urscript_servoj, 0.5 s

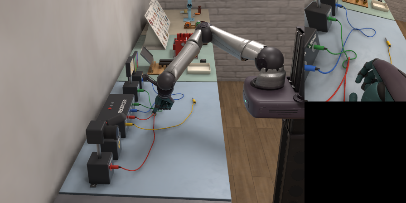R joints 41 80 69 103 72 -94 -2, 547 -55 64, 37 2 -93, -28 -95 -14, 12, tips 18 28 107, 17 66 108, 6 44 74, -10 40 66, -21 40 59. Torso joints 806. Base. Camera 363 1521 864, 12 -90 -42, -99 -11 -4
servoj([0.7106, 1.3968, 1.2045, 1.7947, 1.2644, -1.6336, -0.0381])
rq_move(224)
set_thumb([0.018, 0.028, 0.107])
set_index([0.017, 0.066, 0.108])
set_middle([0.006, 0.044, 0.074])
set_ring([-0.010, 0.040, 0.066])
set_little([-0.021, 0.040, 0.059])
set_torso([0.806])
set_base([0.000, 0.000, 0.0000])

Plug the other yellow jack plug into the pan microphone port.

servoj([0.9032, 1.3030, 1.1034, 1.8237, 1.5614, -1.7142, 0.3207])
set_index([0.018, 0.066, 0.108])
set_middle([0.006, 0.043, 0.074])
set_torso([0.804])
